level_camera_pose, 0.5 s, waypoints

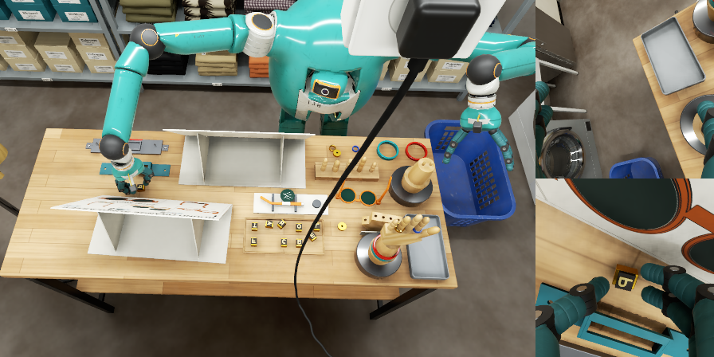R -395 1144 546, 0 100 0, -90 0 -43, 28, tips 0 -22 145, 12 22 147, -12 22 146. L 559 896 503, 16 76 -63, -82 46 35, 126, tips 0 75 145, 12 -74 147, -12 -74 147. Base. Camera 2066, 1 89 45, 100 -1 0
R401786386500600500410500457028t500500500i500500500m500500500 L640724376516576437418546535126t500500500i500500500m500500500 B500500500

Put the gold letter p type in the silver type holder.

R401791386500600500409500458028t500499500m500501500
